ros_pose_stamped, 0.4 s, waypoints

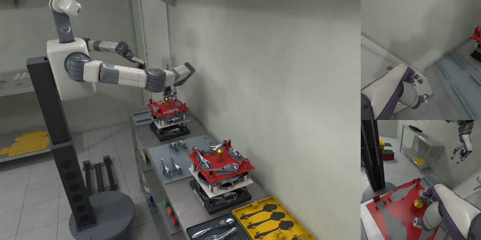R 541 -84 223, -23 -10 -97, -42 91 0, 46, tips 15 17 124, 21 79 125, 4 78 125, -13 78 122, -28 80 109. L 491 304 290, 0 1 -100, -100 0 0, 19, tips 15 -23 124, 15 -70 126, 6 -43 73, -10 -40 66, -21 -39 59. Base. Camera 8 -1467 847, 35 81 -46, 90 -42 -5
right_pose: {position: {x: 0.5413, y: -0.0845, z: 0.2229}, orientation: {x: 0.214, y: -0.969, z: 0.025, w: 0.123}}
right_gripper: {position: 0.0465}
right_thumb: {thumb_x: 0.0149, thumb_y: 0.0167, thumb_z: 0.1240}
right_index: {index_x: 0.0214, index_y: 0.0786, index_z: 0.1253}
right_middle: {middle_x: 0.0040, middle_y: 0.0777, middle_z: 0.1248}
right_ring: {ring_x: -0.0130, ring_y: 0.0779, ring_z: 0.1217}
right_little: {little_x: -0.0279, little_y: 0.0801, little_z: 0.1092}
left_pose: {position: {x: 0.4912, y: 0.3036, z: 0.2903}, orientation: {x: -0.706, y: 0.708, z: 0.003, w: 0.001}}
left_gripper: {position: 0.0188}
left_thumb: {thumb_x: 0.0149, thumb_y: -0.0229, thumb_z: 0.1245}
left_index: {index_x: 0.0150, index_y: -0.0703, index_z: 0.1259}
left_middle: {middle_x: 0.0063, middle_y: -0.0431, middle_z: 0.0735}
left_ring: {ring_x: -0.0100, ring_y: -0.0403, ring_z: 0.0659}
left_little: {little_x: -0.0213, little_y: -0.0388, little_z: 0.0591}
base: {forward: 0.0000, left: 0.0000, turn_left: 0.000}

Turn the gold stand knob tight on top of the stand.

right_pose: {position: {x: 0.4854, y: -0.1132, z: 0.2231}, orientation: {x: 0.212, y: -0.969, z: 0.025, w: 0.121}}
right_gripper: {position: 0.0454}
right_thumb: {thumb_x: 0.0150, thumb_y: 0.0166, thumb_z: 0.1240}
right_index: {index_x: 0.0212, index_y: 0.0771, index_z: 0.1252}
right_middle: {middle_x: 0.0042, middle_y: 0.0770, middle_z: 0.1244}
right_ring: {ring_x: -0.0122, ring_y: 0.0776, ring_z: 0.1216}
right_little: {little_x: -0.0280, little_y: 0.0797, little_z: 0.1092}
left_pose: {position: {x: 0.4909, y: 0.3030, z: 0.2907}, orientation: {x: -0.706, y: 0.708, z: 0.003, w: 0.001}}
left_gripper: {position: 0.0184}
left_thumb: {thumb_x: 0.0150, thumb_y: -0.0225, thumb_z: 0.1245}
left_index: {index_x: 0.0149, index_y: -0.0698, index_z: 0.1259}
left_middle: {middle_x: 0.0059, middle_y: -0.0436, middle_z: 0.0729}
left_ring: {ring_x: -0.0100, ring_y: -0.0404, ring_z: 0.0657}
left_little: {little_x: -0.0209, little_y: -0.0388, little_z: 0.0592}
base: {forward: 0.0000, left: -0.0001, turn_left: 0.000}
